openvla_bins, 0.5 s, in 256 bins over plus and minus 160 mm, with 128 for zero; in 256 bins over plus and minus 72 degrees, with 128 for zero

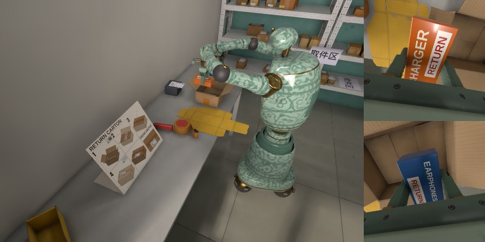R 268 -371 1690, 1 77 63, 44 -57 69, 54. L 153 -271 1474, -1 77 64, 45 -57 69, 57. Base. Camera 1725, 0 -77 -63

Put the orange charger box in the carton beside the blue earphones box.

128 194 180 128 128 128 120 128 128 128 128 128 128 126 128 128 128
